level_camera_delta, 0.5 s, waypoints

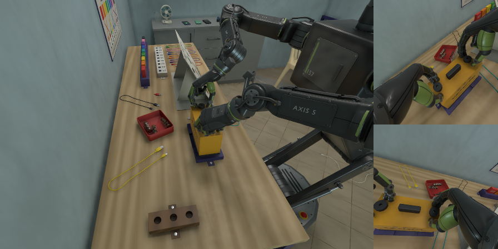R 58 426 593, -2 95 -30, -99 2 13, 33, tips 15 23 124, 24 70 125, 6 71 125, -10 40 62, -21 39 56. L 82 426 454, 5 96 29, 99 0 -17, 33, tips 15 -23 124, 23 -71 126, 6 -71 125, -10 -41 62, -22 -40 55. Base. Camera 566, 0 67 74, 100 0 0

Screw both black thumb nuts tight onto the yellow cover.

R499500499497412501501t500500500i500501500m500501501r500500503l500501503 L501500501501403500499t500500500i500501500m501501500r500501504l500500504 B500500500
